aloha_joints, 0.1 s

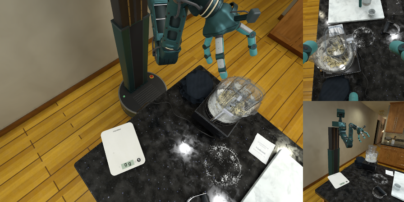R joints 33 61 120 66 -109 145, 557 -131 449, 67 -1 -74, -44 -81 -38, 129, tips 0 -73 152, 63 36 152, -63 36 152. Torso joints 746. Camera 627 -529 824, -29 32 -90, 66 75 5
[0.568, 1.066, 2.091, 1.152, -1.907, 2.539, 0.87, 0.000, -0.073, 0.152, 0.063, 0.036, 0.152, -0.063, 0.036, 0.152, 0.746]

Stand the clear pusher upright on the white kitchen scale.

[0.476, 1.087, 2.021, 1.131, -1.927, 2.441, 0.87, 0.000, -0.073, 0.152, 0.063, 0.036, 0.152, -0.063, 0.036, 0.152, 0.746]
